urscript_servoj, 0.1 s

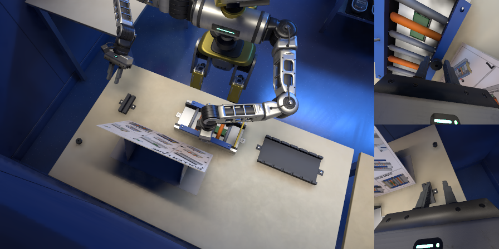R joints 108 103 -108 135 -127 61 51, 403 -403 1001, 70 -13 -70, -18 -98 0, 30. L joints 77 20 -79 86 -102 95 160, 475 59 913, 0 0 -100, 99 12 0, 35. Torso joints 405. Base. Camera 889 117 1979, -37 -13 -92, -35 94 1
servoj([1.8869, 1.8004, -1.8921, 2.3637, -2.2194, 1.0597, 0.8967]) # right
rq_move(185) # right
servoj([1.3498, 0.3546, -1.3837, 1.4948, -1.7873, 1.6651, 2.8001]) # left
rq_move(173) # left
set_torso([0.405])
set_base([0.000, 0.000, 0.0000])

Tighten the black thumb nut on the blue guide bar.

servoj([1.3497, 0.3544, -1.3829, 1.4953, -1.7886, 1.6656, 2.8115]) # left
set_base([0.000, 0.000, 0.0001])
